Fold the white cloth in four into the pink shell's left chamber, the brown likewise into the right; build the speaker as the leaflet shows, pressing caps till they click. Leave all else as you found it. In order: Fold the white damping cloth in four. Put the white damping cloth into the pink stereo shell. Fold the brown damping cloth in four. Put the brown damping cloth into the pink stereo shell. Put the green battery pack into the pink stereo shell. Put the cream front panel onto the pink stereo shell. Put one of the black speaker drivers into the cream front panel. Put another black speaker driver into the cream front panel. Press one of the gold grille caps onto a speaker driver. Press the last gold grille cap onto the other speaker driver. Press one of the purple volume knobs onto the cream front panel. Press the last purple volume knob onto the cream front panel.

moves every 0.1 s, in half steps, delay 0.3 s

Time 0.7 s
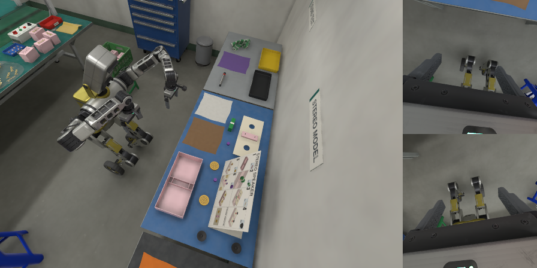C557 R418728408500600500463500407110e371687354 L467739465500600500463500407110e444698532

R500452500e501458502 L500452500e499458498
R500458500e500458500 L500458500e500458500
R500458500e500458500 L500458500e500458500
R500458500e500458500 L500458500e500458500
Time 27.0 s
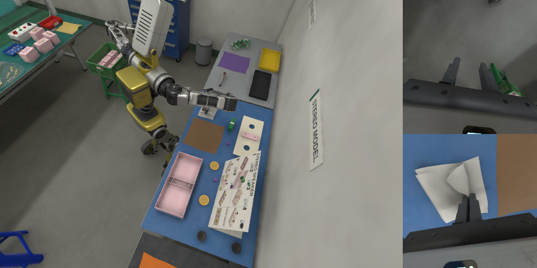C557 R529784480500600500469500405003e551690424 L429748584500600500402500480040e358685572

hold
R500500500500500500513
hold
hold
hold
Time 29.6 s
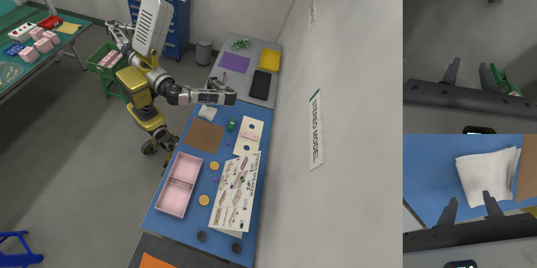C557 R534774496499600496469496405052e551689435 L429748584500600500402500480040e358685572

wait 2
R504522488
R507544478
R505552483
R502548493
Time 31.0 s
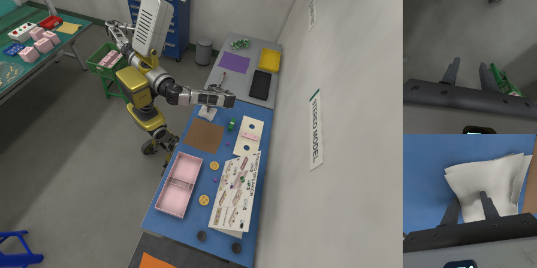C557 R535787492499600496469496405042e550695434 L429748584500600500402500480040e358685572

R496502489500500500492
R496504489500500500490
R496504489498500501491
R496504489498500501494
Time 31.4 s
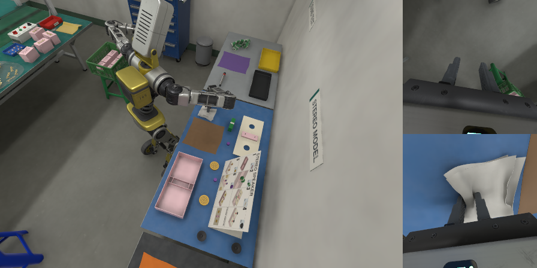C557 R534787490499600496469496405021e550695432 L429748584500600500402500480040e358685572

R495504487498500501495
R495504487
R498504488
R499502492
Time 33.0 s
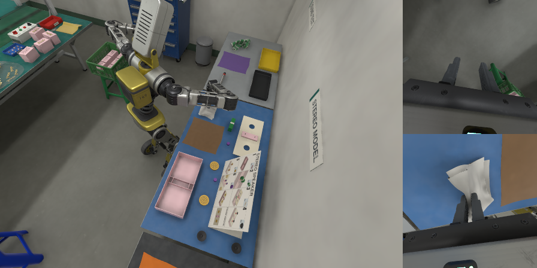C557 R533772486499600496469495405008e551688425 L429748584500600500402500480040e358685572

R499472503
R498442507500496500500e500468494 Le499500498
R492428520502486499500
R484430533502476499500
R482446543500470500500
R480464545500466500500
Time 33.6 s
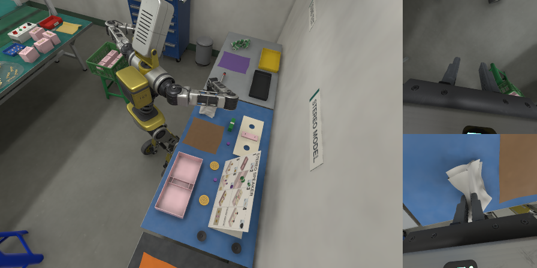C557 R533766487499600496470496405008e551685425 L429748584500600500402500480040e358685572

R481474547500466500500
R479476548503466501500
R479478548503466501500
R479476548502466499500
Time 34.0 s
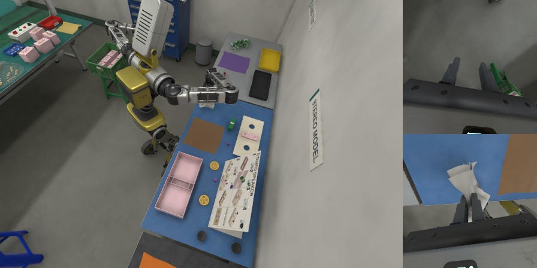C557 R529754496500600497492497400008e551679432 L429748584500600500402500480040e358685572

R481476547502466499500
R478476546503466501500e489484545
R478478546503466501500
R479476548503466501500
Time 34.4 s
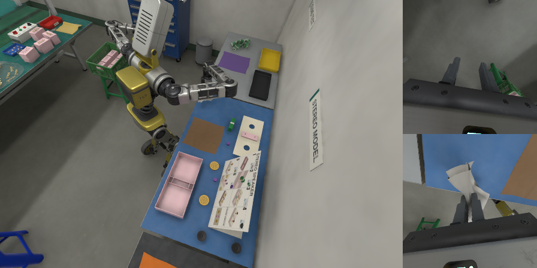C557 R524749506500600498518498402008e549677442 L429748584500600500402500480040e358685572

R479476548501466502500
R480476545500466500500
R480478544502468499500
R483480540502472499500
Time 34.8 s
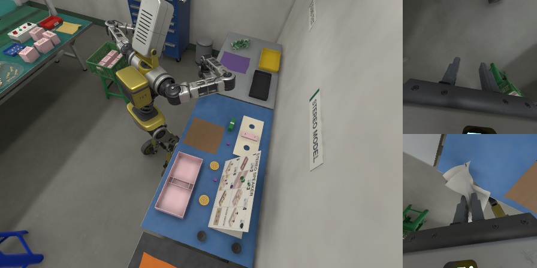C557 R520744516500600499540499409008e547675452 L429748584500600500402500480040e358685572

R490488525503482501500
R496496508
R500500500500500500500
hold
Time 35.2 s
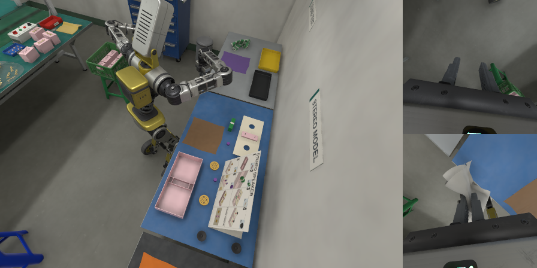C557 R516739526500600500562500422008e543673461 L429748584500600500402500480040e358685572

hold
hold
hold
B498500498
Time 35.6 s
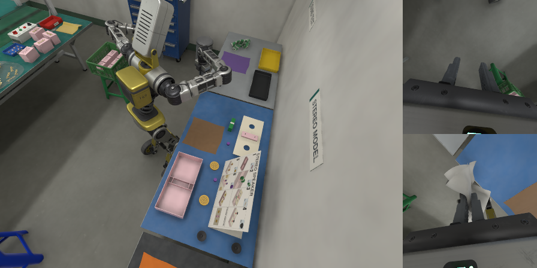C557 R515738528500600500566500425008e543673462 L429748584500600500402500480040e358685572

B490500489
B478501475
R499498496 B466501461
R498498494 L499498498 B456502449
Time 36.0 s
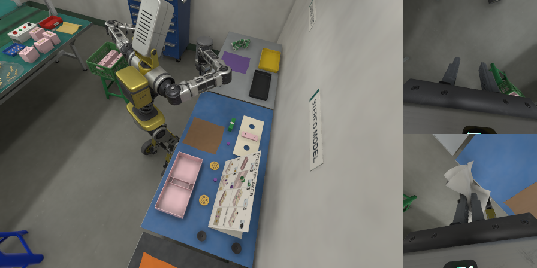C557 R515738528500600500566500425008e543673461 L429748584500600500402500480040e358685572

B448503440
B442503433
L499500498 B439504429
B438504429
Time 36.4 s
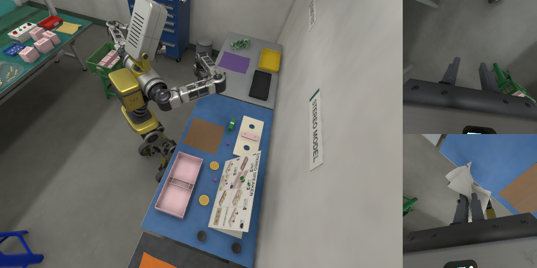C557 R511738509500600500557500418008e531673440 L432748575500600500400500491040e360685571

B441504432
B446503437
L501500502 B454503445
L501500502 B463502457
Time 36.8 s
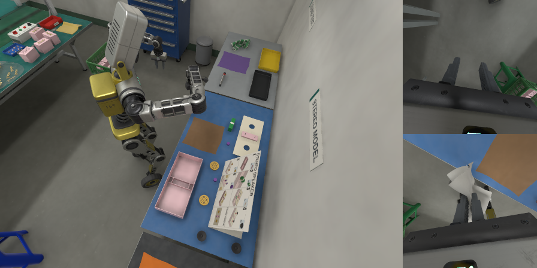C557 R498738474500600500538500408008e503673402 L435748555500600500401500513040e364685567

B474501470
L501502502 B487500484
R503502503 L499502503 B499500492
B507500488
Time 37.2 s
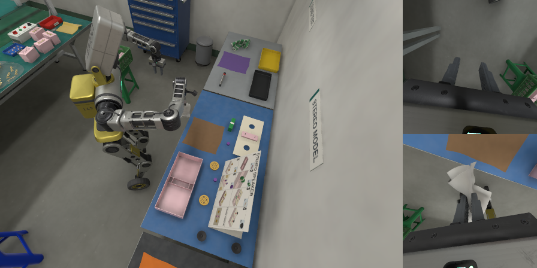C557 R482738449500600500522500402008e475673378 L434748540500600500404500530040e366685564

B513500474
R501500497 L504500499 B519499459
B524498447
L504500499 B528498438
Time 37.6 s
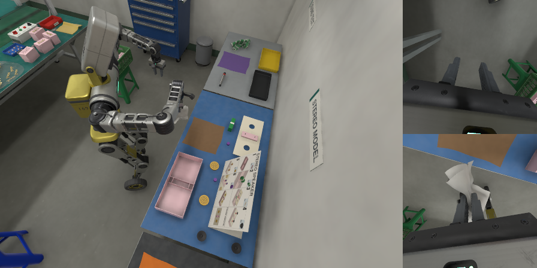C557 R479738445500600500519500402008e470673373 L434748537500600500406500533040e369685564

R499500498 B531498432
B532498429
L501500497 B532498429
B531498432
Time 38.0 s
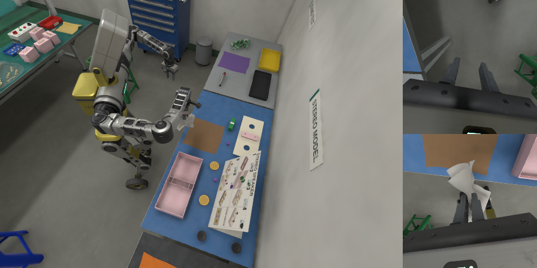C557 R490738431500600500505500400008e470673360 L458748529500600500411500546040e400685564

R500500500 B528498438
B524499447
B519499459
L497500503 B513500472
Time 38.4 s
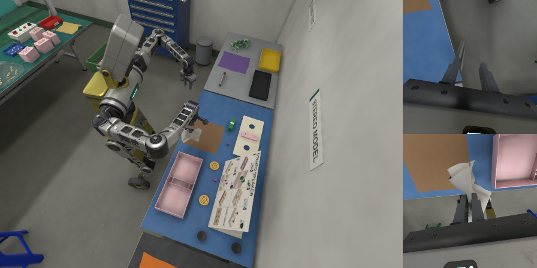C557 R502738404500600500481500402008e466673342 L495748507500600500425500566040e443685556

R499498503 B506500486
R499498504 L497498503
hold
hold
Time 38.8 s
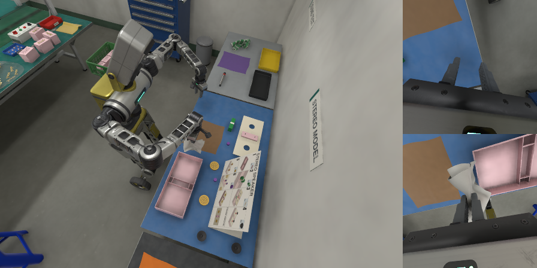C557 R506738389500600500468500405008e462673332 L512748491500600500434500575040e467685547

hold
hold
hold
hold
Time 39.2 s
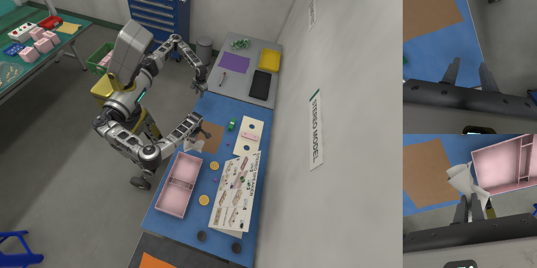C557 R506738389500600500467500405008e462673332 L512748491500600500434500576040e467685547

hold
hold
hold
hold
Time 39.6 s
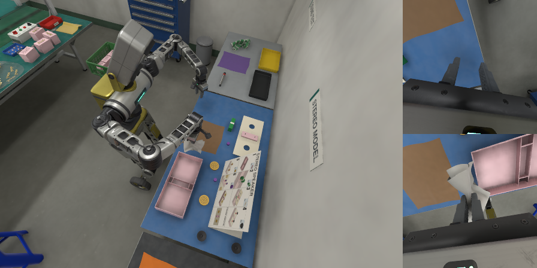C557 R506738389500600500467500406008e462673332 L513748491500600500434500576040e467685547

hold
R502496506500498500500
R504498511500496500500
R504532511500496500500
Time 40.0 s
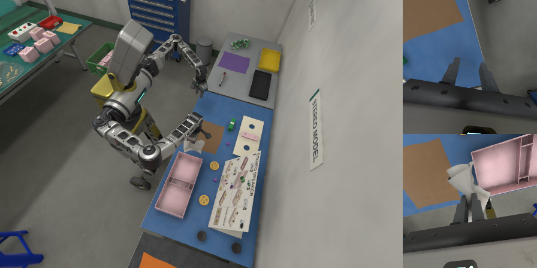C557 R506738389500600500467500406008e462673332 L513748491500600500435500576040e467685547

R503570508500496500500
R501576504
R501560504
R499532503
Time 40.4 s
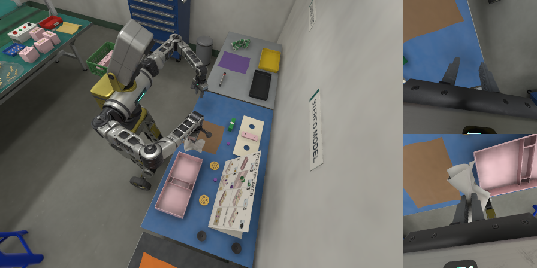C557 R506740390500600500469500405008e463675333 L513748491500600500435500576040e467685547

R498510501
hold
hold
hold
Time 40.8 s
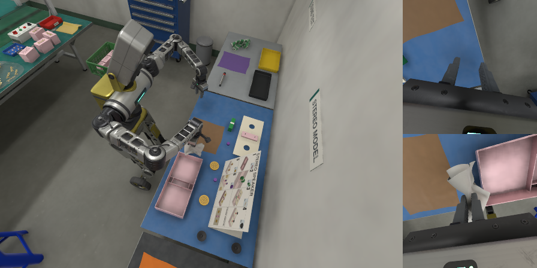C557 R507753391500600500470500405008e465682334 L513748491500600500435500576040e467685547

hold
R503498501
hold
hold
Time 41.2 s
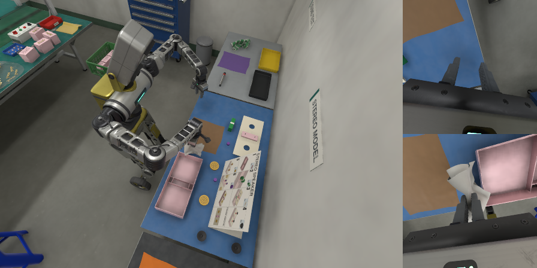C557 R506753391500600500470500405008e465682334 L513748491500600500435500576040e467685547

hold
hold
hold
hold
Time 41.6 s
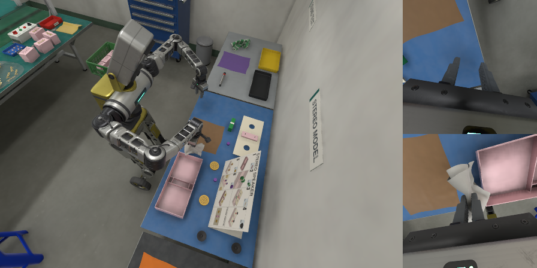C557 R507753391500600500470500405008e465682334 L513748491500600500435500576040e467685547

hold
R492512479504498499500
R484524457509498497500
R480530445512500498500
R478530446512502498500
R479532448513500495500
R481534447513500495500
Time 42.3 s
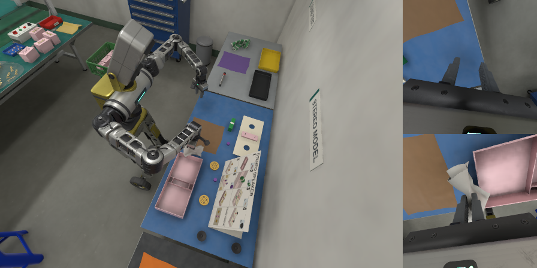C557 R506755388501600502471502404008e461683329 L513748491500600500435500576040e467685547

R483538449513500495500
R485540452516500496500
R485544452516500496500e452520468
R485544454515500495500
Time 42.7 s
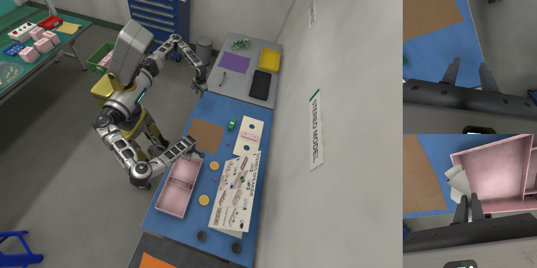C557 R500763375504599513471514405008e450688317 L513748491500600500435500576040e467685547

R486546456515500495500
R489548457515500495500
R491548463513500495500
R491544469511500496500
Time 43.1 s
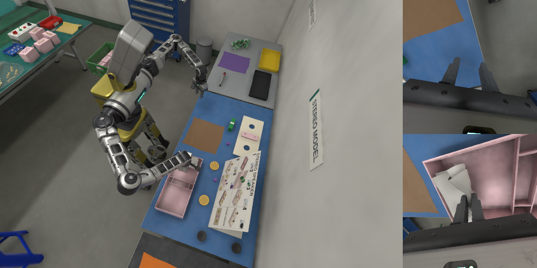C557 R497772364508597525472526408008e439693310 L513748491500600500434500576040e467685547

R493526481
R497508492502502499500
hold
hold
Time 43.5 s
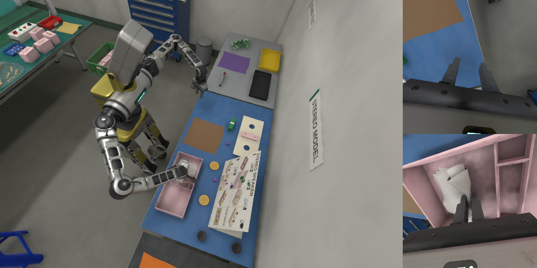C557 R495783356511593535473536411008e431699307 L513748491500600500434500576040e467685547

R500500500500500500517
hold
hold
hold
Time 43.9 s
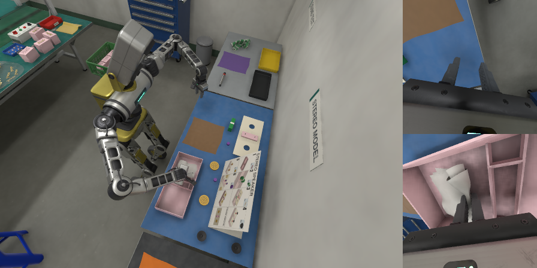C557 R494784355512593536473537411008e431700307 L513748491500600500435500576040e467685547

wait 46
R500498500
R499488498
R497474492498500501500
R496452484491500503500
R495434481481498507500
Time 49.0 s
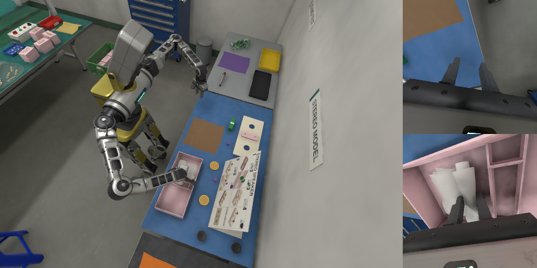C557 R494784355512593536473537411025e431700307 L513748491500600500435500576040e467685547

R495420485474500510500
R497420491471500508500e521450505
R499450496481500505500
R499484498492500503500
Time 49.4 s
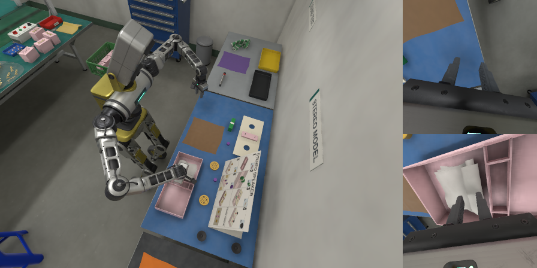C557 R494774352509595529472530409025e429694305 L513748491500600500435500576040e467685547

hold
hold
R502472506501502502500 L513516476500490500500
R504446511501508502503 L529536451500478500500
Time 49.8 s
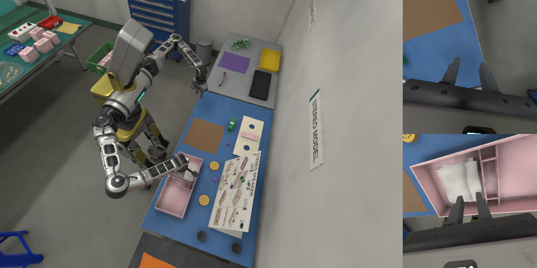C557 R493762351505599515471515406025e432687306 L513748491500600500435500576040e468684547

R513454525498520501500 L539550433500470500500
R519476540498530501500 L545554424500466500503
R521494546496534501500 L547558419500464500500
R522508548496534501500 L547558419499464498500
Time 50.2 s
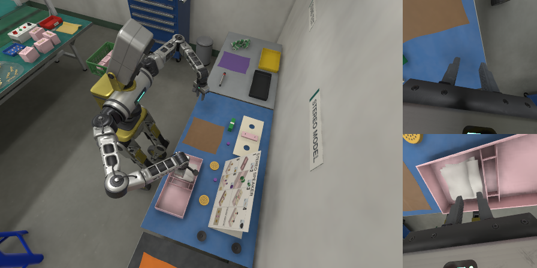C557 R493756352505599515468515406028e432685306 L516752486500600500429500570040e474683543

R522516548498536501500e544498527 L546560422499466498500
R519518546499536503504 L544562427499468498500e556524420
R519516546497536503500 L531564446499476498500
R519516546496536501500 L519562470499486498500
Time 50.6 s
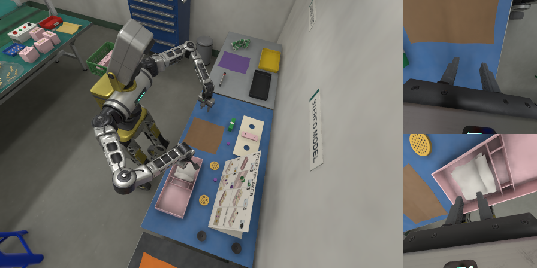C557 R498754361507599510446513417028e440684310 L526764468500600500413500549043e493685528

R519518546498534501500 L507540489
R519518546499534503503 L501512497
R517518547499536503500
R519516546499536503500
